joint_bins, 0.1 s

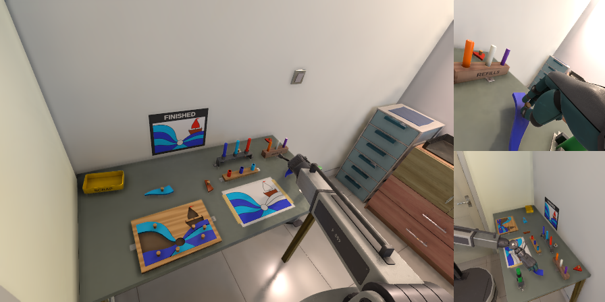R joints 7 77 138 -49 -38 76, 790 -166 66, 33 -10 -94, 59 -75 29, 7, tips 15 36 122, 24 57 122, 6 59 123, -8 29 71, -17 31 64. Torso joints 640. Base. Camera -16 466 851, 75 -22 -62, -18 -97 14

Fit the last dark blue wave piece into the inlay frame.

126 133 123 136 126 117 0 128 128 128 128 128 128 128 128 128 128 128 128 128 128 128 128 128 128 128
